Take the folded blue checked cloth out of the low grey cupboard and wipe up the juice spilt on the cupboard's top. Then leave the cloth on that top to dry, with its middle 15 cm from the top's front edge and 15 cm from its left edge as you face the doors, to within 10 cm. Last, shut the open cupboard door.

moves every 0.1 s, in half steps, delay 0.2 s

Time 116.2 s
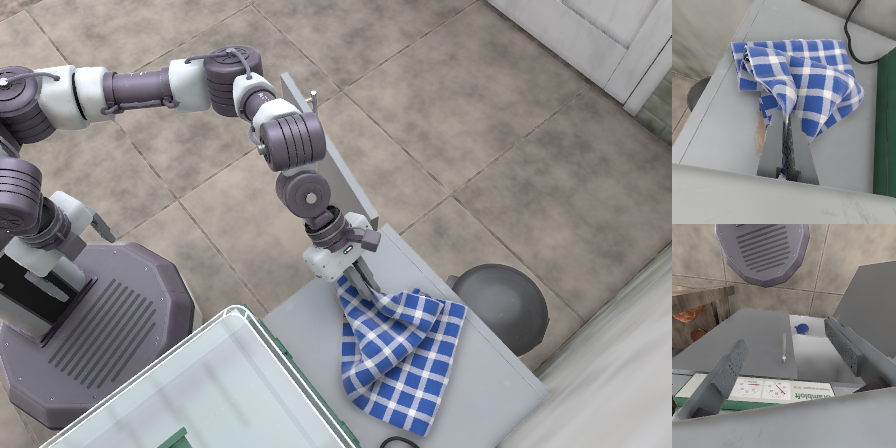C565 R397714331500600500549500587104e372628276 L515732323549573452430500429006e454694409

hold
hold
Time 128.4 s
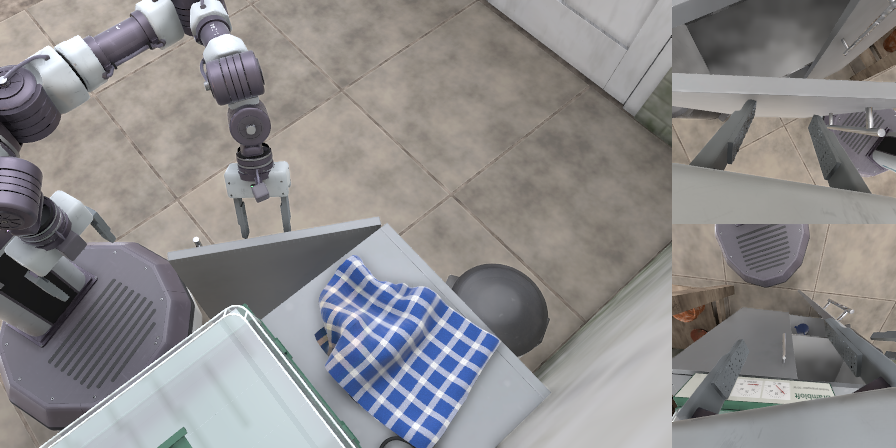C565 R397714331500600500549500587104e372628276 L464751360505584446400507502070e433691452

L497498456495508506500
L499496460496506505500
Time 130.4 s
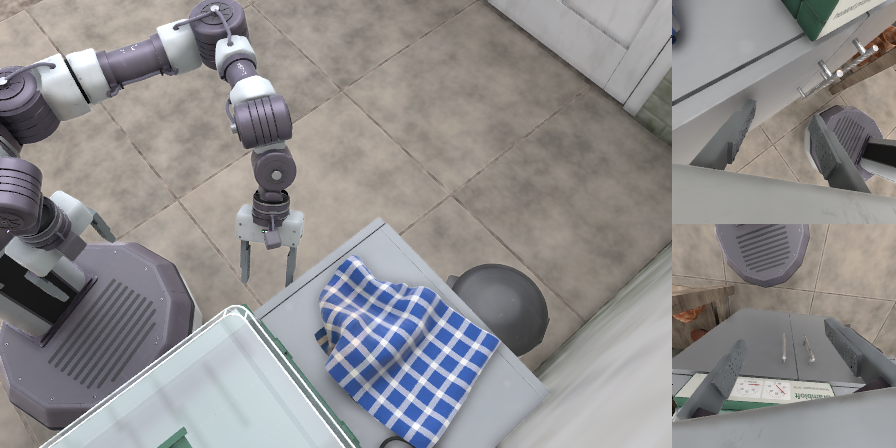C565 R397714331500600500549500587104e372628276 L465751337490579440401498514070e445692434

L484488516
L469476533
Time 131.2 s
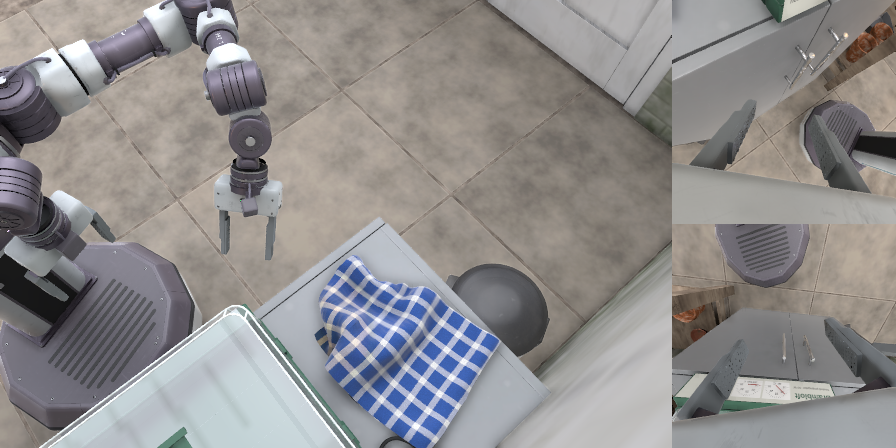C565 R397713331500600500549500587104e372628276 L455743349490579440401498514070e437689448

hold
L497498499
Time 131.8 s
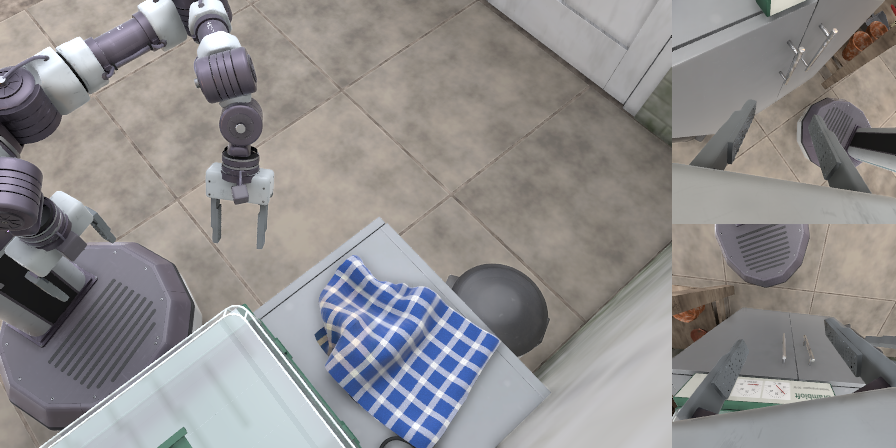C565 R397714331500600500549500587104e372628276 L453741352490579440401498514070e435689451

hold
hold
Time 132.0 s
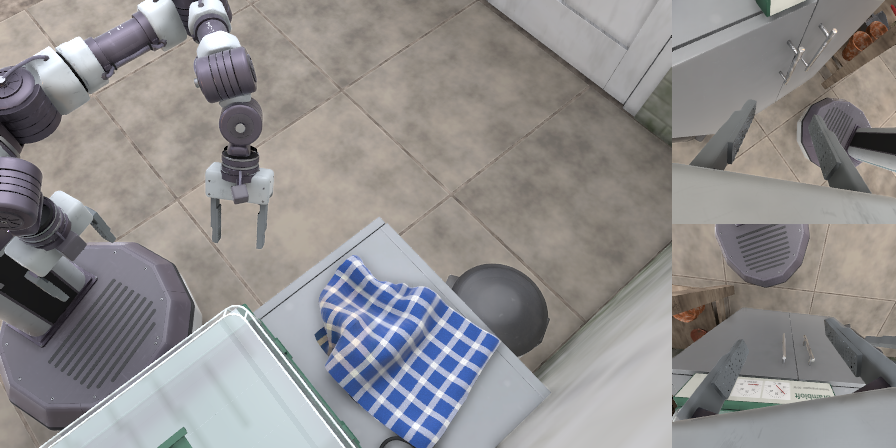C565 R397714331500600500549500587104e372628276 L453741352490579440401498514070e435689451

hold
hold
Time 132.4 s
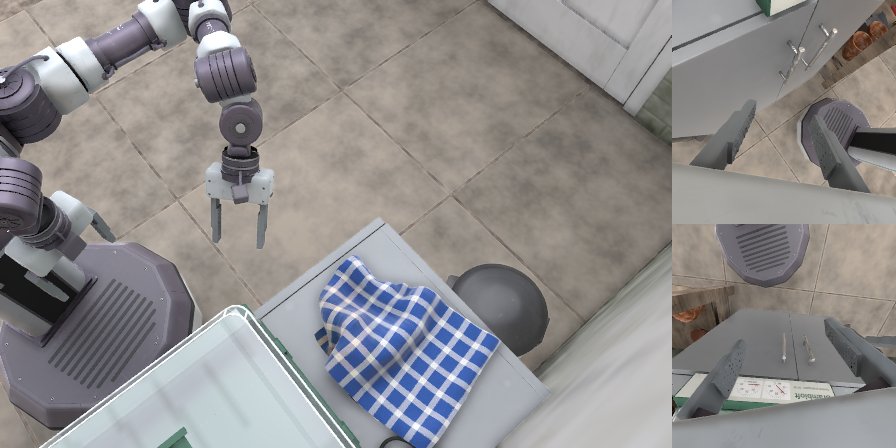C565 R397714331500600500549500587104e372628276 L453741352490579440401498514070e435689451

hold
hold
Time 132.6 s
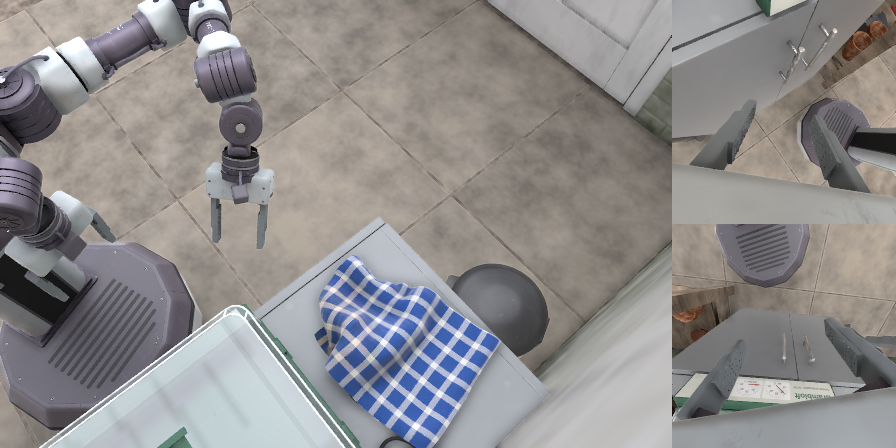C565 R397714331500600500549500587104e372628276 L453741352490579440401498514070e435689451

hold
hold
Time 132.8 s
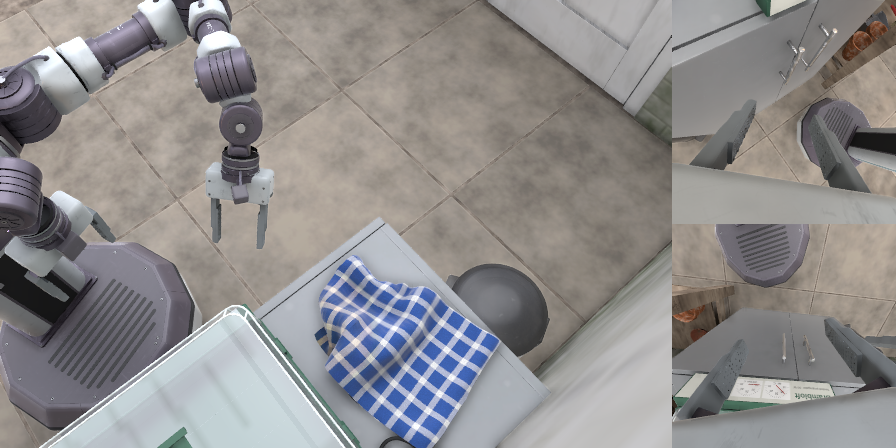C565 R397714331500600500549500587104e372628276 L453741352490579440401498514070e435689451

hold
hold
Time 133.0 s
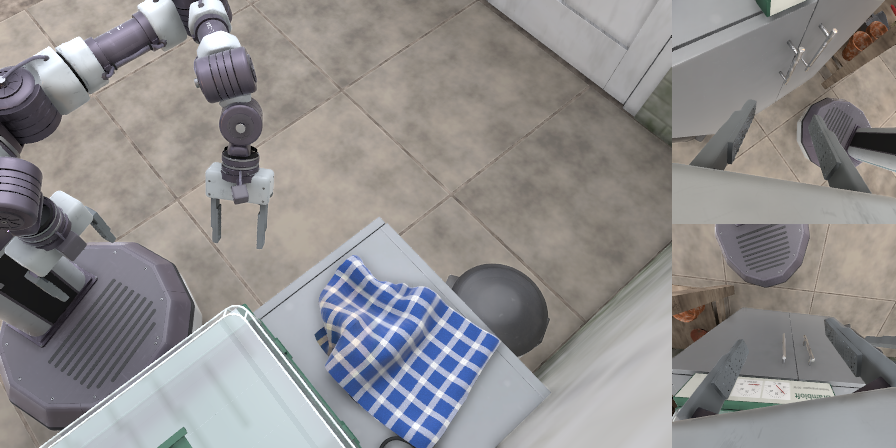C565 R397714331500600500549500587104e372628276 L453741352490579440401498514070e435689451

done
